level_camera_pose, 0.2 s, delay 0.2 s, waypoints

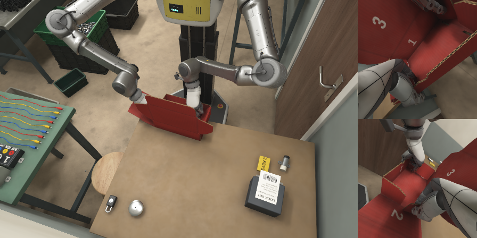R -181 906 608, 2 100 1, 91 -1 -41, 0, tips 17 42 133, 19 55 135, 7 49 68, -11 47 60. L 34 931 637, 40 91 9, 23 -19 96, 26, tips 15 -29 135, 13 -95 138, 7 -47 80, -11 -43 71. Base. Camera 1808, -6 84 53, 100 7 0
R455727402502600501591499459000t500500500i500500500m500500500r500500500 L509733409540591509523481596026t500500500i500500500m500500500r500500500 B500500500

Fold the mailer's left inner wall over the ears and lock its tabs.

R454727402500600501591501459000t504527487i505473485m500499501 L510726410541590514522476595028t501500500i505496500m499500500
